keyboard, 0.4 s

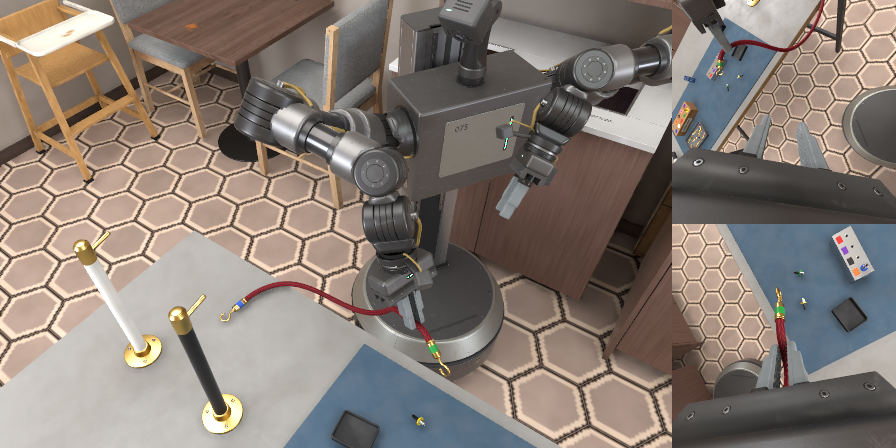R 109 787 524, 23 93 -30, -79 0 -61, 11. L 307 724 735, -45 81 -38, 13 48 87, 36. Camera 969, -3 72 70, 100 4 0

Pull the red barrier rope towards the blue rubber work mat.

R> a24 r43 s28 k4 q12 l5 x11 L> a19 f41 s39 i2 q14 j19
